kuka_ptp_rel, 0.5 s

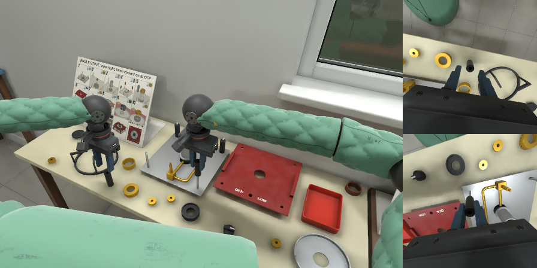R joints 104 -1 -91 104 -77 85 -88, 509 306 136, 0 0 -100, -22 98 0, 20. L joints 57 119 -58 140 106 -85 37, 328 560 102, -11 -2 -99, -22 98 0, 40. Torso joints 458. Base. Camera 68 -67 731, 60 49 -63, 64 -76 2

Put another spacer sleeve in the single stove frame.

R: PTP_REL {A1 -2.61, A2 -0.33, A3 -2.84, A4 0.75, A5 -3.27, A6 -2.24, A7 0.77}
R: GRIP(17.6)
